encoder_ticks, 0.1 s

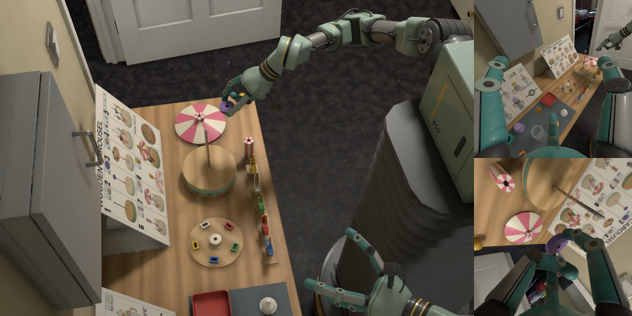R joints 14 55 -15 119 63 -85 57, 518 -380 220, 65 1 -76, 76 2 65, 42, tips 0 28 102, 26 11 151, -28 13 151. L joints 10 40 27 138 -118 89 -105, 424 250 451, 67 -70 -25, -61 -71 34, 142, tips 0 82 147, 71 -41 147, -71 -41 147. Torso joints 453. Base. Camera 649 609 1406, -8 -56 -82, -99 17 -2
2207,2669,1874,3398,2764,1079,2691,42,0,28,102,26,11,151,-28,13,151,2167,2508,2352,3616,704,3055,858,142,0,82,147,71,-41,147,-71,-41,147,453,0,0,2048

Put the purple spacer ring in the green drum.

2348,2623,1806,3366,2828,996,2688,27,0,29,102,15,9,148,-16,11,149,2167,2508,2351,3615,704,3055,858,142,0,82,147,71,-41,147,-71,-41,147,453,0,0,2048
